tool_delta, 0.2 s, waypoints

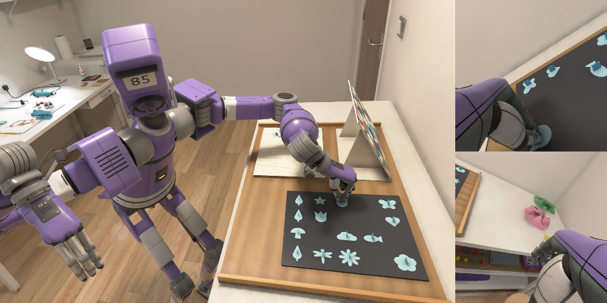R -359 471 399, 0 100 0, 75 0 -67, 96, tips 15 -12 123, 21 106 124, 4 106 125, -13 107 122. L 272 676 694, 8 100 -1, -99 8 8, 0, tips 15 -39 125, 17 -50 125, 7 -44 69, -10 -40 61. Camera 1587, -7 55 83, 99 13 0

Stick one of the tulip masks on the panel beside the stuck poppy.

R500500500 L500500496500500500501t501490497i501506498m500500499r500500499
